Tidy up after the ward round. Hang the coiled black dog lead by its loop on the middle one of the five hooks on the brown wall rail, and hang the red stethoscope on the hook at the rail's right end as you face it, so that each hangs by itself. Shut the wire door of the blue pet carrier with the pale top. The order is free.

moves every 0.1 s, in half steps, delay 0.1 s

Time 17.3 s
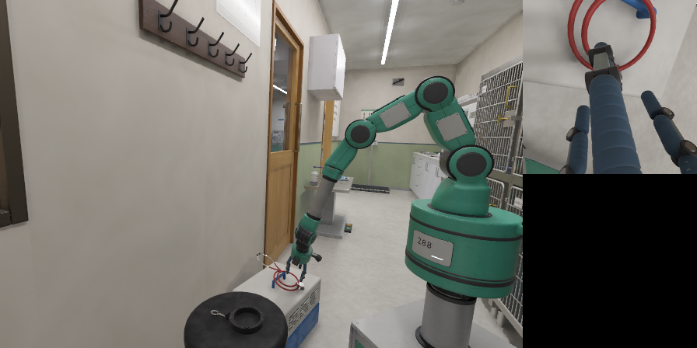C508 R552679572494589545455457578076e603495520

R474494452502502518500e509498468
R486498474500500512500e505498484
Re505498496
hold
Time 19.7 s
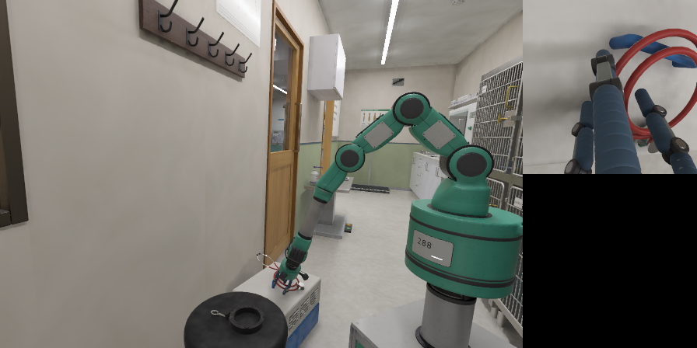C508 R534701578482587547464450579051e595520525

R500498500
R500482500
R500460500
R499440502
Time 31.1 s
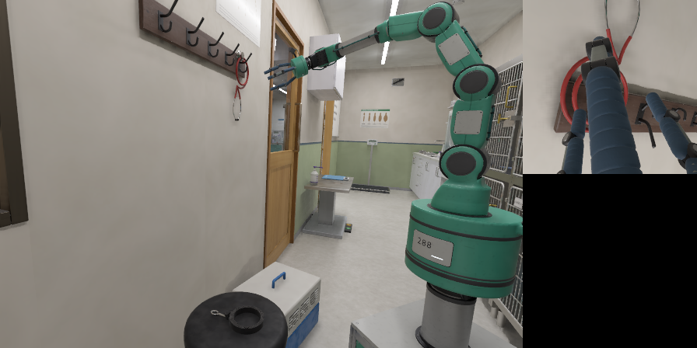C508 R509430605409542499537579451099e663389513

R492586421497496486500
R491588422498494484500
R490588420498492484500
R491588422498494484500
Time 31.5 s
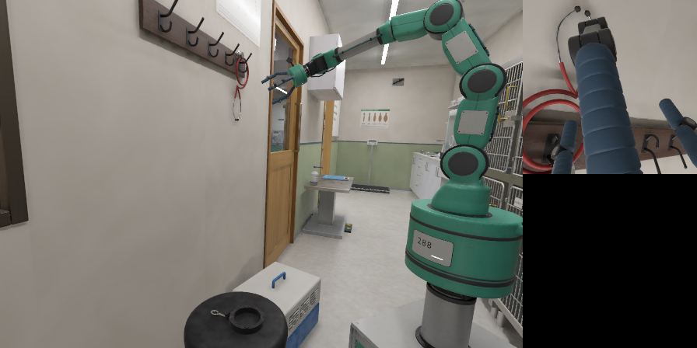C508 R507448588414550496546575452124e665389507

R492586421498494484500
R492586421498492484500
R491588422498492484500
R491586422500492486500
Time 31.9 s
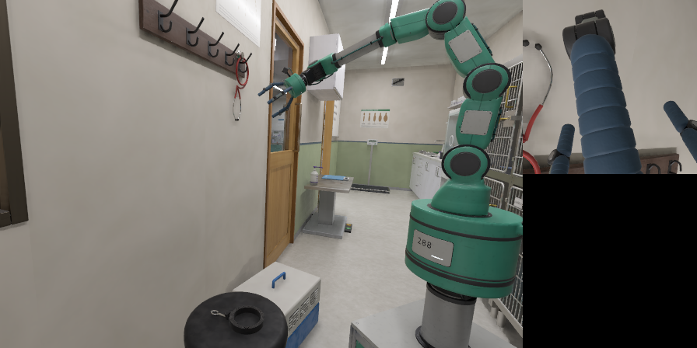C508 R505466572420559492555569453128e664389504

R492586421501492484500
R492586421501492484500
R490586420500492486500
R492588421500490486500
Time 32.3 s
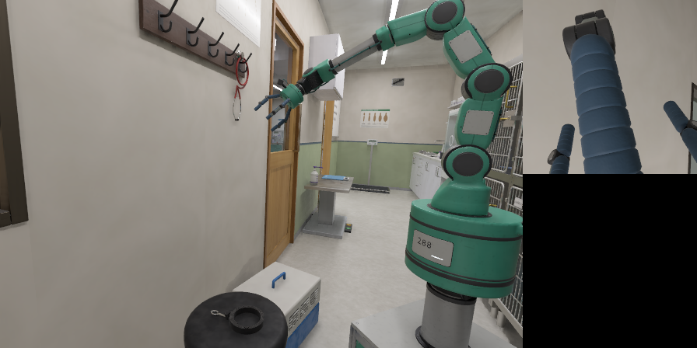C508 R503484555427567489565563457128e661390503

R491588422501490484500
R491588422501490484500
R492586421503490485500
R494586422503490485500
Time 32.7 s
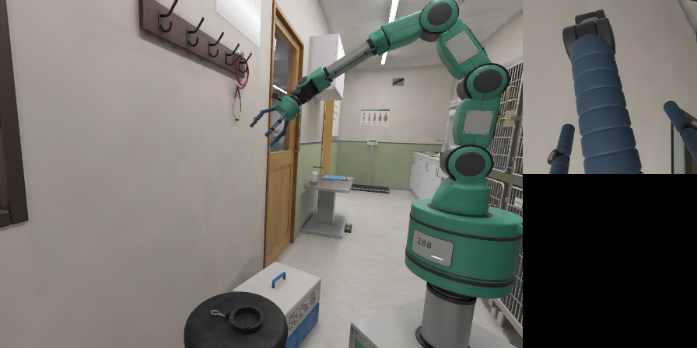C508 R501503539436575485574556462128e655392502

R492586421503490485500
R492586421503490485500
R492586421504490486500
R491586422504490486500
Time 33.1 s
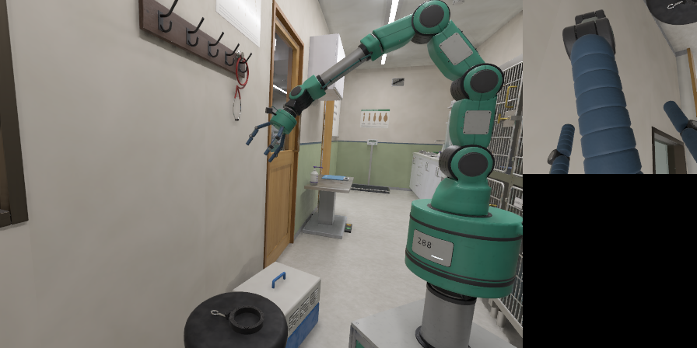C508 R500521522446582483582548469128e646395501

R493586424504490486500
R493586424504488486500
R492586421504488486500
R492586421504488486500
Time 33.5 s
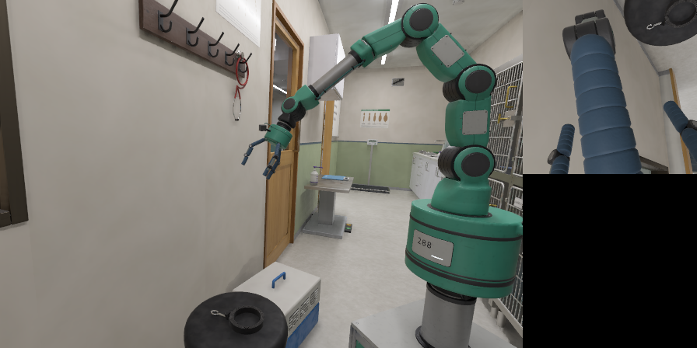C508 R498539506456588483589540477128e634399499

R492586421504490486500
R493584424506490487500
R491586422506488487500
R491586422506488487500
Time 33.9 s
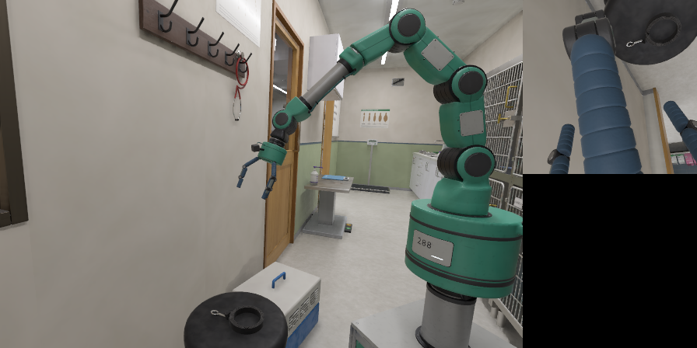C508 R496558489466593484594531486128e620406494

R491586422506488487500
R491584422508488488500
R494584422508488488500
R494586422508488488500
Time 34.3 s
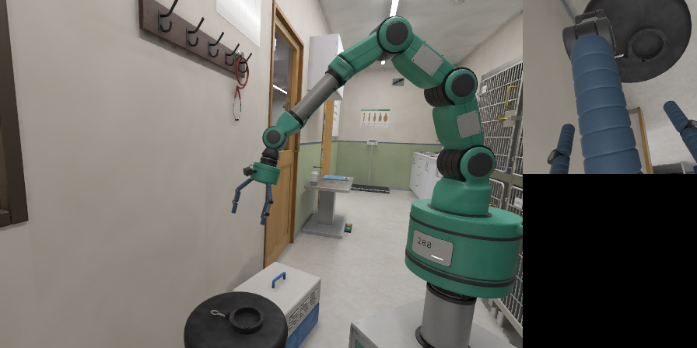C508 R494576473477596487597523496128e606415486

R493586424509488487500
R491586422508488488500
R491586422508488488500
R493586424508488488500
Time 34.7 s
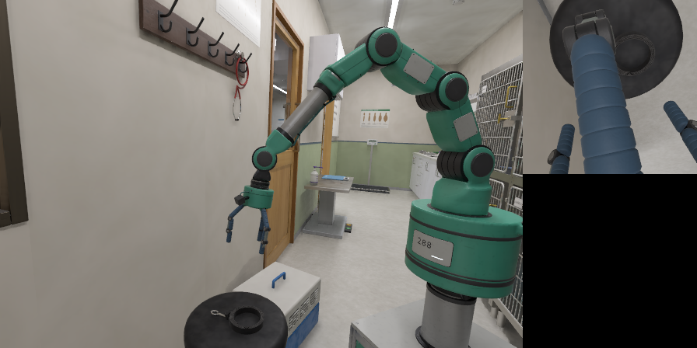C508 R493594457488599492599513506128e592428476

R493584424508488488500
R492578428508488491500
R492572435507490493500
R495558449504492493500
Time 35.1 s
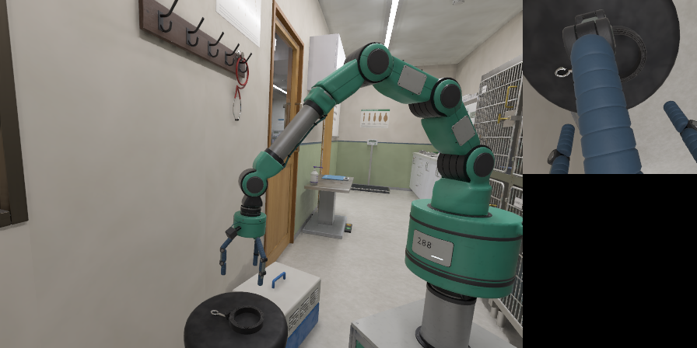C508 R491611442497600498599503515128e581443464

R497538465503494495500
R498518482
R499506494
hold
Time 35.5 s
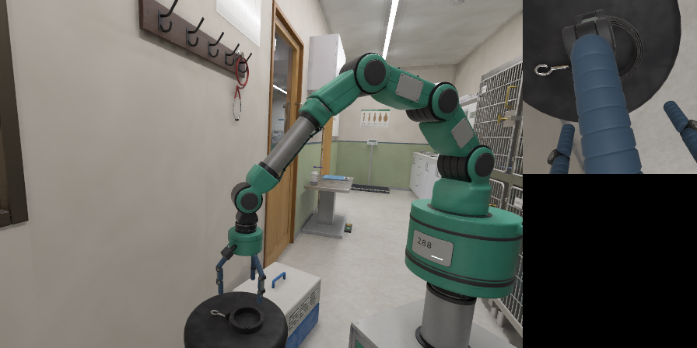C508 R491619435500600500598499518128e576452458

hold
hold
hold
R500498500
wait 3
R503518502
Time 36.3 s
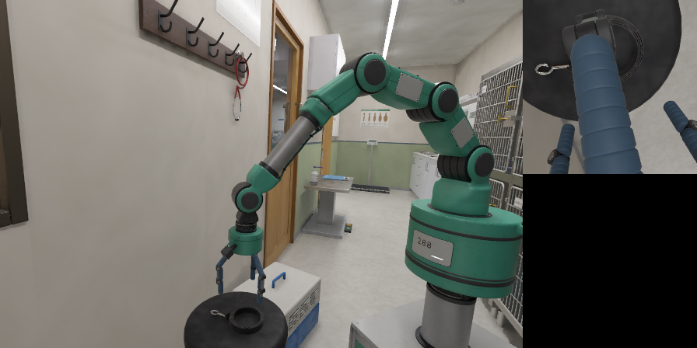C508 R491619435500600500598500518128e576452458

R507540504
R512560508
R512564508
R510560507
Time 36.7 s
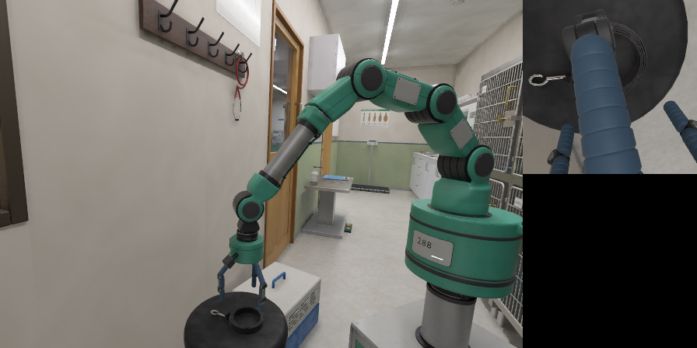C508 R492627436500600500598500518128e574456458

R505550503
R503542502
R502544501
R500540500
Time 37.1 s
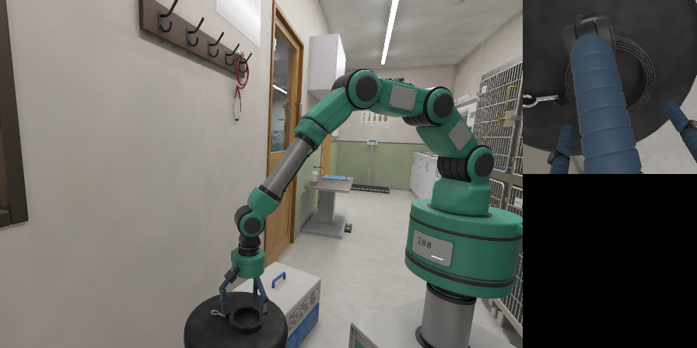C508 R493638437500600500598500518128e571464457

R500534500
R500518500
hold
R500500500
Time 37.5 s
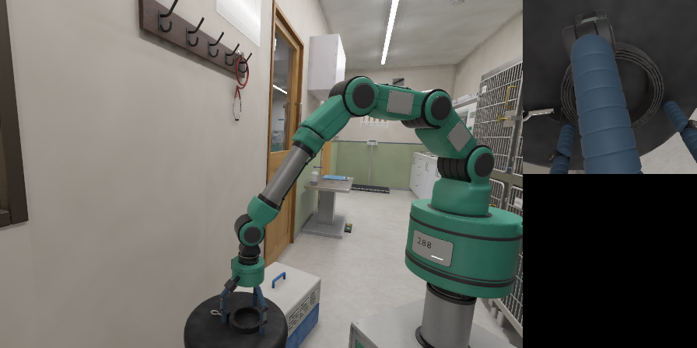C508 R493644437500600500598500518128e569469457

R501500498500500500467
hold
hold
hold
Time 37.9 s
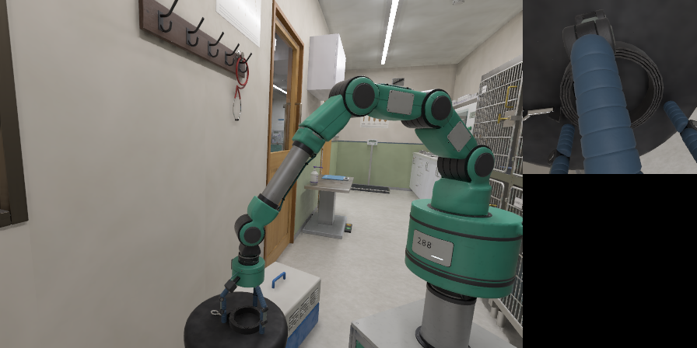C508 R493644437500600500598500518128e569469456

hold
R502500501
R502498501
R502482501
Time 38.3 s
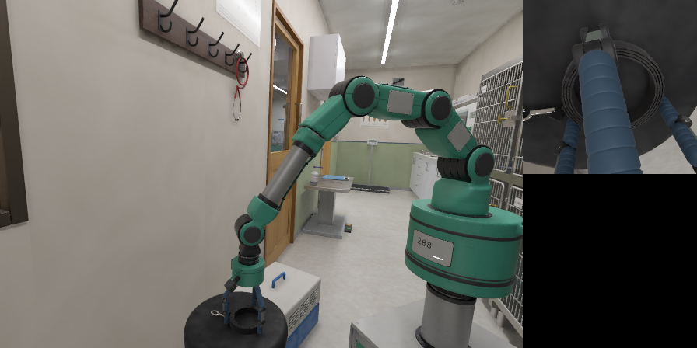C508 R493644437500600500598500518110e569469456

R500462500
R497438501
R497428501
R500420500
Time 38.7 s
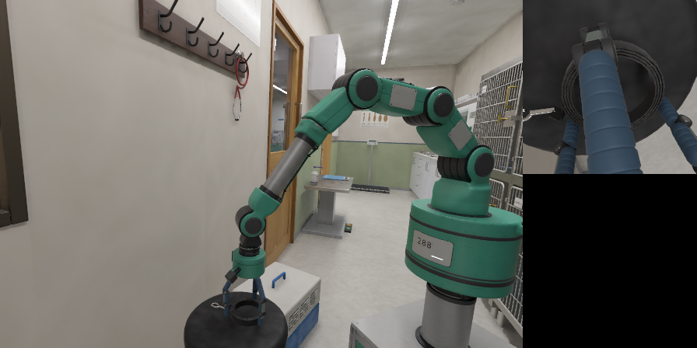C508 R493635437499600500598501518110e571463457

R501422498
R498434499
R500454500
R500478500
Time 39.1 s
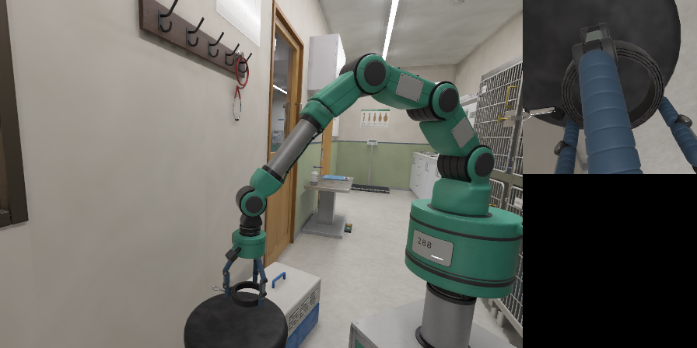C508 R493621437500600500598500518110e576453458

R500492500
hold
hold
R497478508501492503500
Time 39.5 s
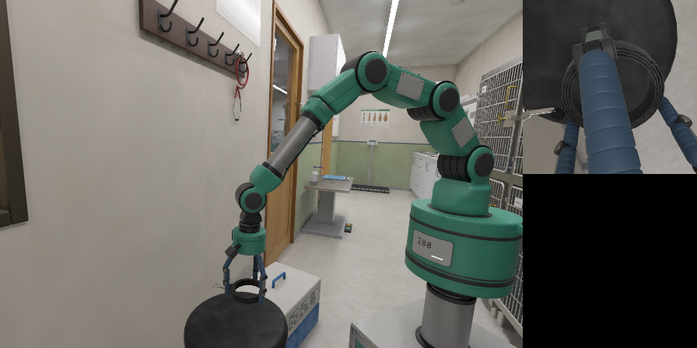C508 R493619437500600500598500518110e577451459

R496458517501482503500
R494432527501474506500
R494426532503468507500
R493414533503464507500
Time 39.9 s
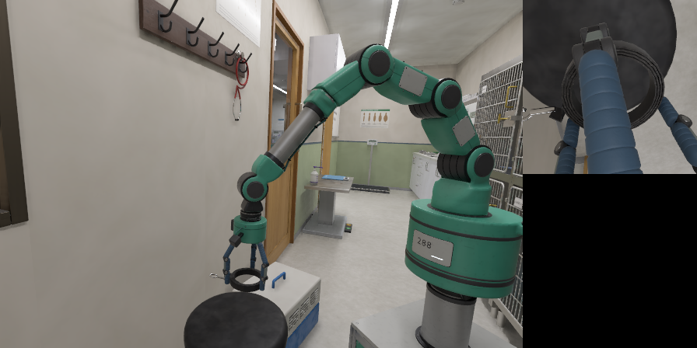C508 R492610441497600500595503532110e580445461

R491410535506462506500
R490412537506462506500
R492410538505464508500
R492412538506464509500
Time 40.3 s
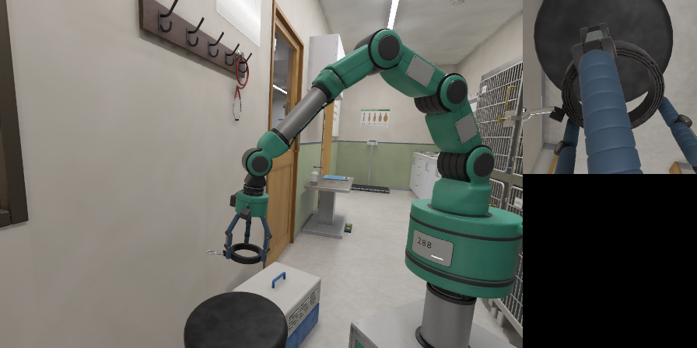C508 R490591448491600501582507557110e588433466

R491410535509464508500
R491412535509464508500
R490412537509464508500
R490410537509464508500
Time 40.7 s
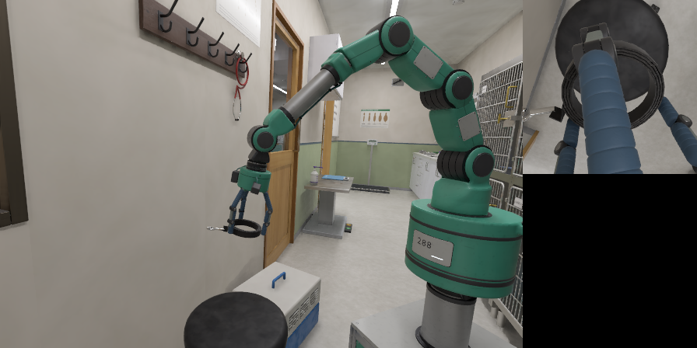C508 R489573456483599503563508577110e598421471

R490410534509464508500
R492412538512464508500
R492412538513464509500
R491410535512466510500
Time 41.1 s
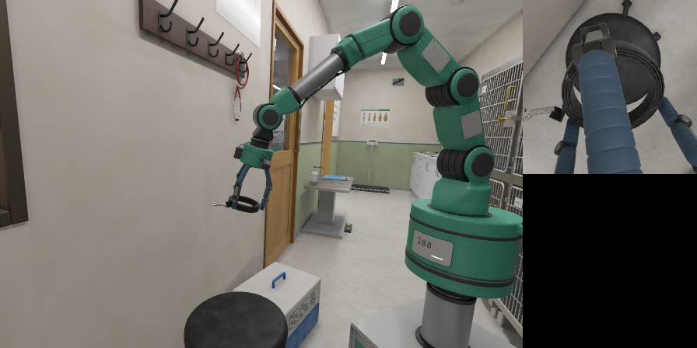C508 R487555464476597504540506592110e608412475

R491410535512466510500
R492412538513466509500
R490414537516466508500
R491412535518466509500
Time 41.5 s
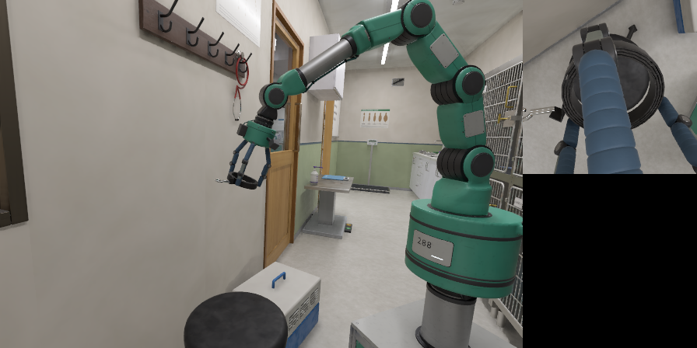C508 R485536471468594506515499599110e618404479

R491410535518468509500
R490410537518468509500
R490412537518468509500
R491412535521468509500
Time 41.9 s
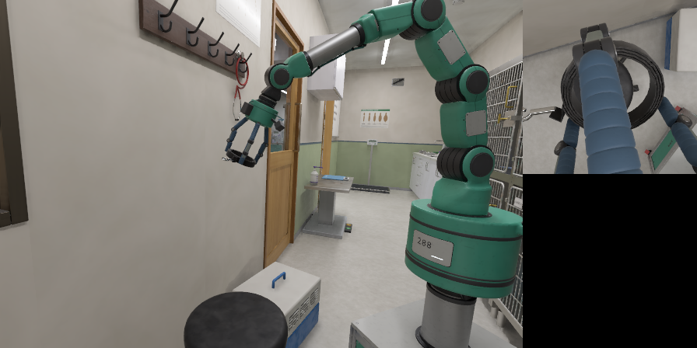C508 R483518479459591508490487599110e628398482

R491410535521470509500
R490410537521470509500
R492412538522470510500
R492412538523470508500
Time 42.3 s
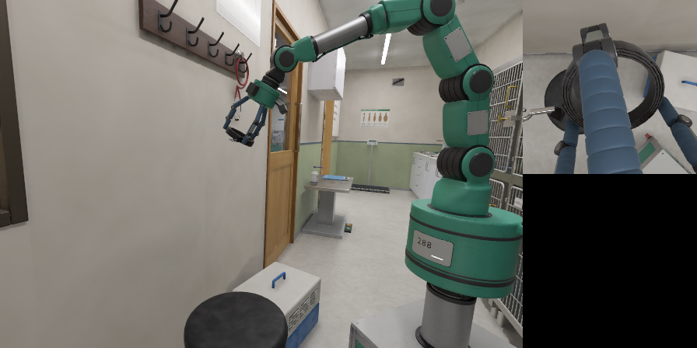C508 R481499486451587511470471591110e636393484

R491412535526472507500
R490410537526472507500
R491412535526472507500
R492410538526472507500
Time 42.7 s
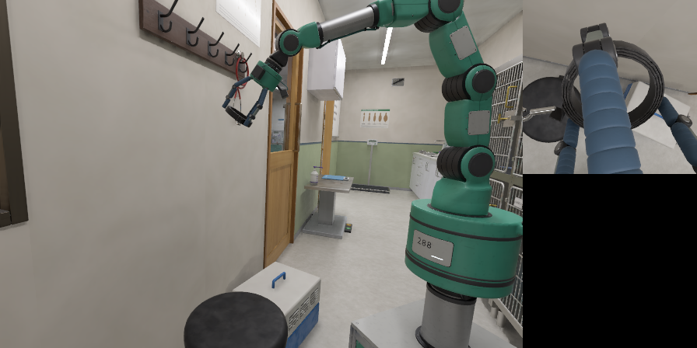C508 R479481494444581515453454576110e644390486

R491410535526474507500
R491410535529476507500
R490412537529476507500
R492412538530476505500
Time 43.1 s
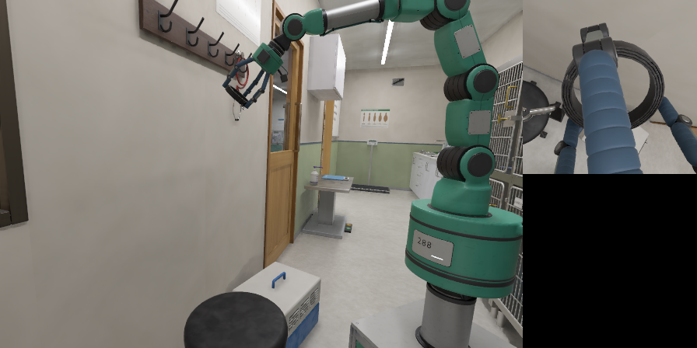C508 R477463501437575519443438555110e650388487

R492412538530476505500
R491412535530478505500
R491410535532478506500
R493410536533478505500
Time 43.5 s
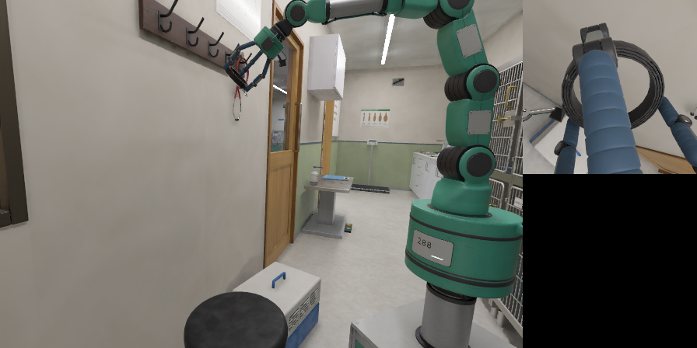C508 R475444509431568523438427529110e654386488

R493410536534480503500
R490412537534482503500
R491412535534482503500
R493412536534482503500
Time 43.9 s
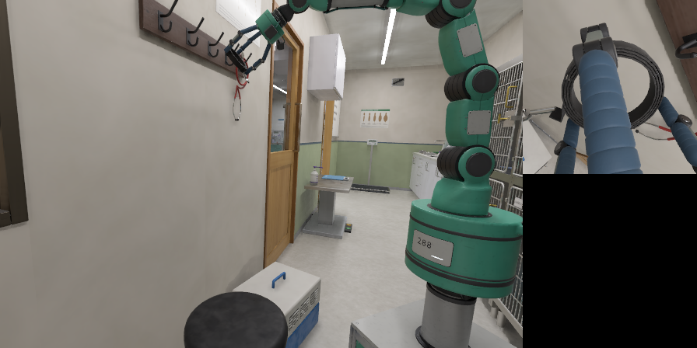C508 R473426516426561527437422501110e656385489

R493412536534482503500
R493418533534486503500
R492426531529488502500
R495442523523490501500
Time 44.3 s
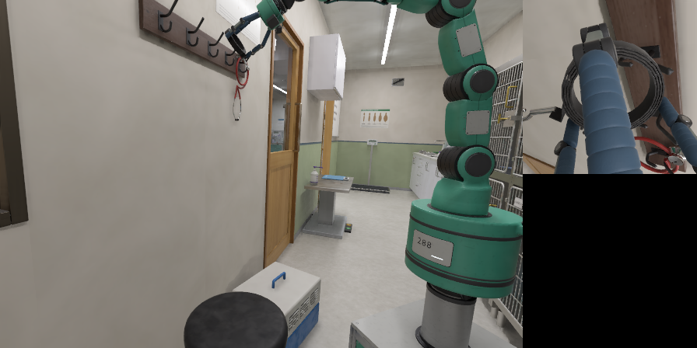C508 R472409524421553532439425475110e657384490

R498458518518494502500
R499480509
R501492503503500502500
hold
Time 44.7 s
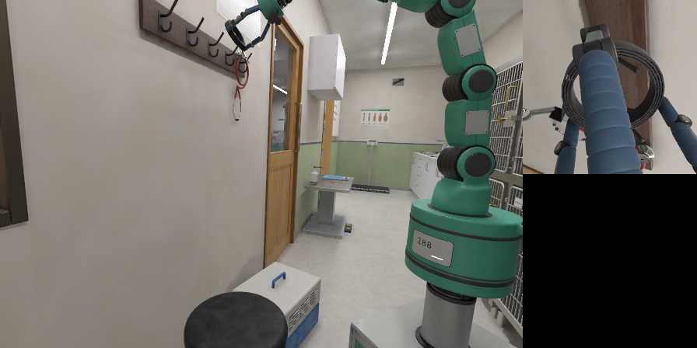C508 R471401527420549534441427465110e656384490

hold
R480500509498500499500
R459504519499500497500
R447516523
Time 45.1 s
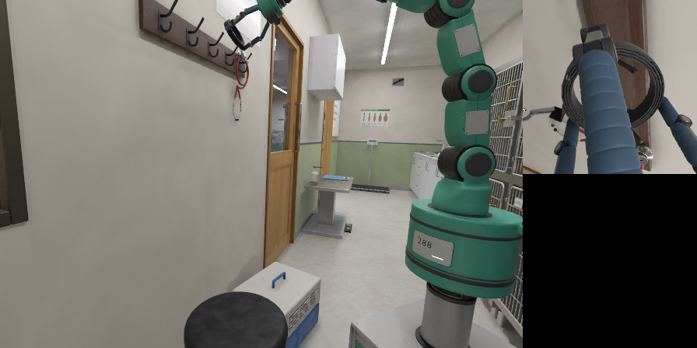C508 R469401528420549533441427465110e655385490

R452522519
R462524514501500506500
R467534514503500507500
R473534511505500510500
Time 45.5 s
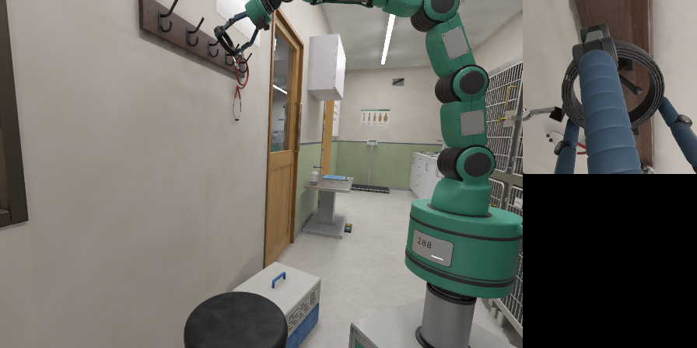C508 R459407532420549534441427465110e645387492

R479524510506500513500
R479522510506500516500
R479524510507500519500
R480522509509500520500
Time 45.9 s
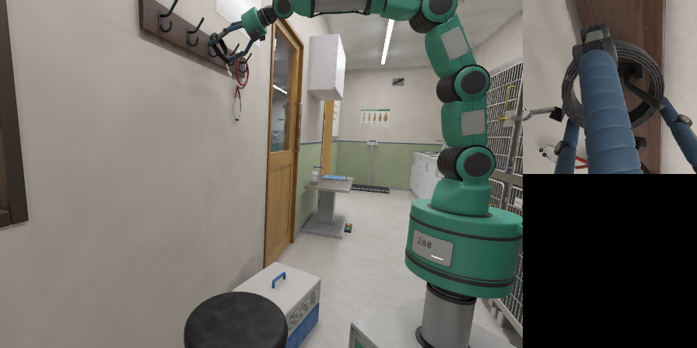C508 R454412534415540536448424462110e643388492

R484516506510500521500
R487510506509500520500
R488510504509498520500
R491508503509500520500
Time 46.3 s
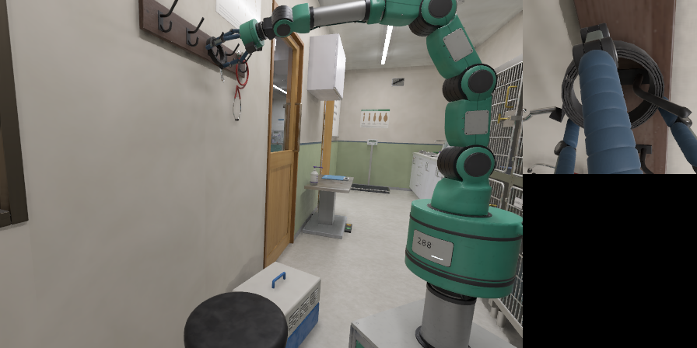C508 R451416535411525537459419457110e643391492

R491506503509500523500
R491504503509500520500
R495504504508500517500
R496502502504500512500
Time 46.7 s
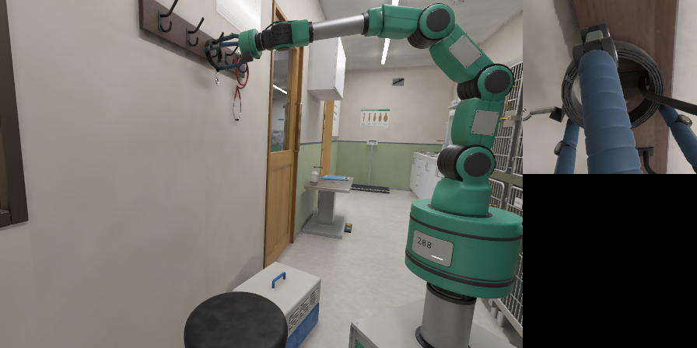C508 R448417536408510538471417452110e643402492

hold
hold
hold
hold
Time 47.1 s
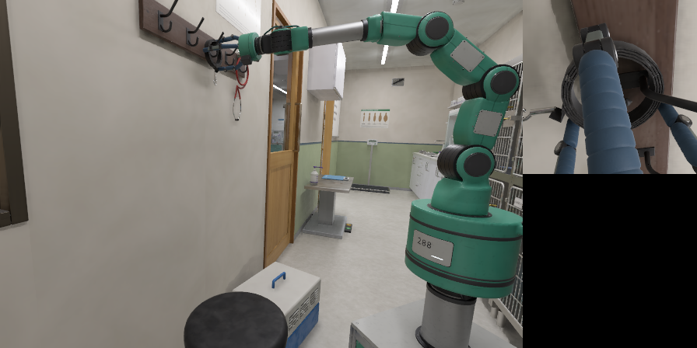C508 R448418536408506538474417451110e643408492

hold
R502500501500500500518
hold
hold
hold
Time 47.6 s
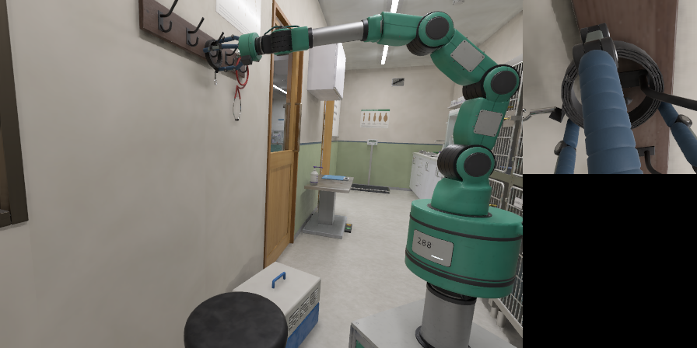C508 R448418536408506538474417451110e643408492

hold
hold
R504500498
R521500490
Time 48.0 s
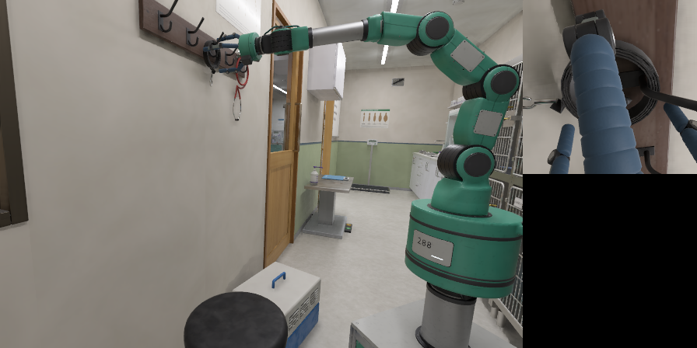C508 R448418536408506538474417451128e643408492

R540498483
R553498477
R560498474
R577502466
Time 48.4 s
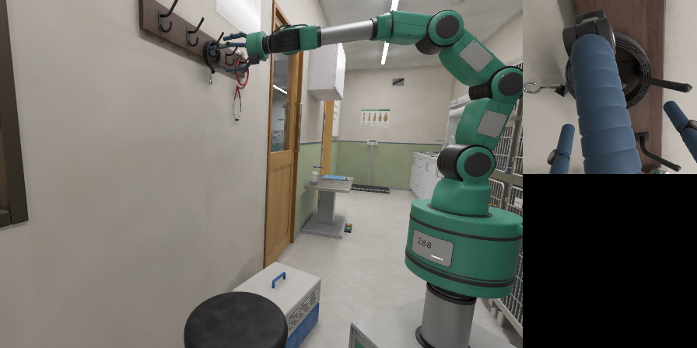C508 R457418533408506538474417451128e650407491

R589498462
R592498462
R582502465
R566502472
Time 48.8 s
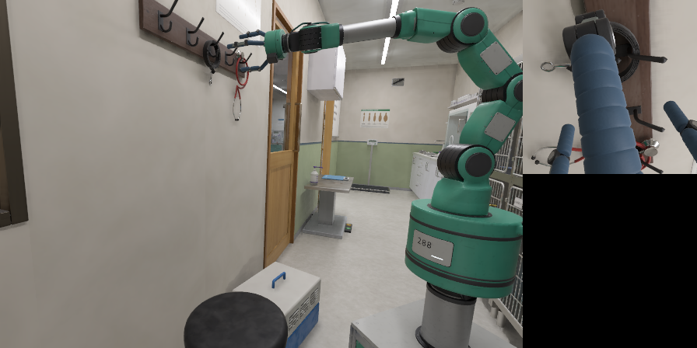C508 R475418525408506538475417451128e668405488

R545500482
R519502493
hold
R500498500
